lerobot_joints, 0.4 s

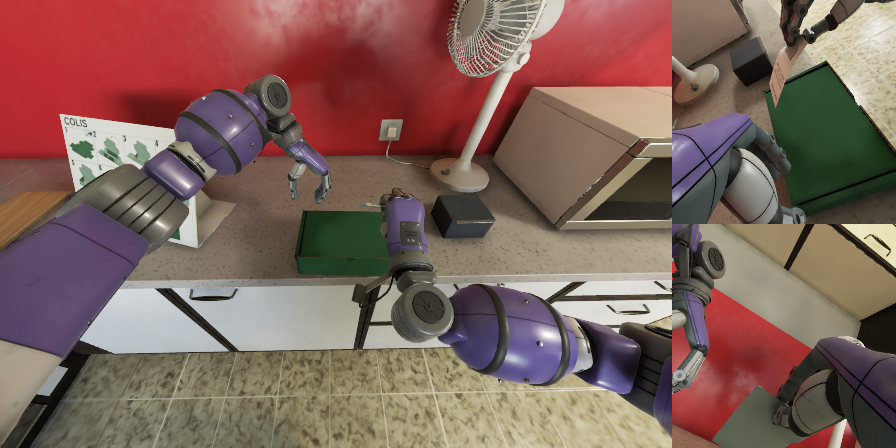R joints 54 46 -75 132 -52 -80 92, 481 -103 1074, 88 3 -47, 47 -7 88, 0, tips 15 43 124, 20 54 125, 5 54 125, -13 49 120. L joints 91 16 -57 56 81 -92 -46, 569 71 1033, -12 23 -97, -13 96 25, 40, tips 15 -19 124, 21 -74 125, 4 -74 125, -12 -75 122. Torso joints 492. Base. Head 0 46. Camera 133 0 1385, 69 0 -72, 0 -100 0
{"right_j1.pos": 53.6, "right_j2.pos": 45.8, "right_j3.pos": -75.4, "right_j4.pos": 131.7, "right_j5.pos": -52.4, "right_j6.pos": -79.9, "right_j7.pos": 92.2, "right_grip.pos": 0, "right_thumb_x.pos": 15.0, "right_thumb_y.pos": 43.4, "right_thumb_z.pos": 123.9, "right_index_x.pos": 20.5, "right_index_y.pos": 54.2, "right_index_z.pos": 124.9, "right_middle_x.pos": 4.7, "right_middle_y.pos": 54.2, "right_middle_z.pos": 124.6, "right_ring_x.pos": -12.6, "right_ring_y.pos": 49.4, "right_ring_z.pos": 120.3, "left_j1.pos": 91.3, "left_j2.pos": 16.2, "left_j3.pos": -56.6, "left_j4.pos": 56.2, "left_j5.pos": 80.5, "left_j6.pos": -91.7, "left_j7.pos": -45.9, "left_grip.pos": 42, "left_thumb_x.pos": 15.2, "left_thumb_y.pos": -19.0, "left_thumb_z.pos": 124.1, "left_index_x.pos": 21.0, "left_index_y.pos": -74.2, "left_index_z.pos": 124.9, "left_middle_x.pos": 4.3, "left_middle_y.pos": -74.2, "left_middle_z.pos": 124.9, "left_ring_x.pos": -12.4, "left_ring_y.pos": -75.3, "left_ring_z.pos": 121.7, "t1.pos": 491.7, "forward.pos": 0.0, "left.pos": 0.0, "turn_left.pos": 0.0, "pan.pos": -0.1, "tilt.pos": 46.1}

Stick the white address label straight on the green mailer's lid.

{"right_j1.pos": 55.0, "right_j2.pos": 35.2, "right_j3.pos": -75.9, "right_j4.pos": 126.2, "right_j5.pos": -52.7, "right_j6.pos": -82.4, "right_j7.pos": 87.9, "right_grip.pos": 0, "right_thumb_x.pos": 16.1, "right_thumb_y.pos": 53.5, "right_thumb_z.pos": 120.3, "right_index_x.pos": 20.0, "right_index_y.pos": 45.4, "right_index_z.pos": 121.2, "right_middle_x.pos": 4.8, "right_middle_y.pos": 49.5, "right_middle_z.pos": 122.1, "right_ring_x.pos": -12.6, "right_ring_y.pos": 49.4, "right_ring_z.pos": 120.3, "left_j1.pos": 91.3, "left_j2.pos": 16.2, "left_j3.pos": -56.5, "left_j4.pos": 56.3, "left_j5.pos": 80.5, "left_j6.pos": -91.6, "left_j7.pos": -45.9, "left_grip.pos": 41, "left_thumb_x.pos": 15.4, "left_thumb_y.pos": -19.0, "left_thumb_z.pos": 124.0, "left_index_x.pos": 21.0, "left_index_y.pos": -74.3, "left_index_z.pos": 124.9, "left_middle_x.pos": 4.3, "left_middle_y.pos": -74.1, "left_middle_z.pos": 124.9, "left_ring_x.pos": -12.4, "left_ring_y.pos": -74.5, "left_ring_z.pos": 121.7, "t1.pos": 491.9, "forward.pos": 0.0, "left.pos": 0.1, "turn_left.pos": 0.0, "pan.pos": -0.1, "tilt.pos": 46.1}
